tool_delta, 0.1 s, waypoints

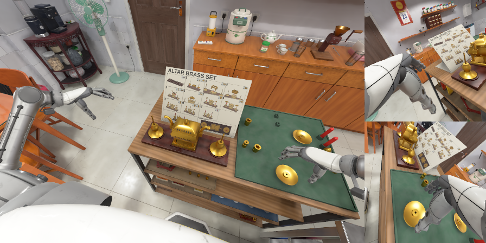R 449 556 214, -2 100 1, -53 -2 85, 99, tips 9 -7 134, 24 108 135, 7 108 135, -11 109 131. L -374 476 475, 44 89 12, -55 38 -75, 104, tips 9 10 133, 25 -112 135, 6 -113 135, -11 -113 131. Base. Camera 654, 0 77 63, 100 0 0

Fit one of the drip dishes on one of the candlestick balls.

R498496531500499500499t500500499i500500500m500500500r500500500 L499501500499500500500 B500500500
